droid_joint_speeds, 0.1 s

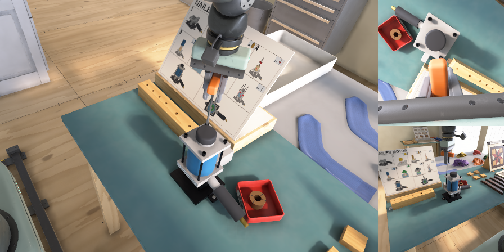R joints 2 25 0 93 0 62 142, 569 -21 1096, 0 0 -100, -57 82 0, 19. Torso joints 575. Camera 200 -342 1474, 49 51 -71, 78 -62 9

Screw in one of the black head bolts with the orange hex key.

[-0.30, 0.05, -0.35, -0.08, 0.11, 0.09, 1.69, 1.00, 0.004]
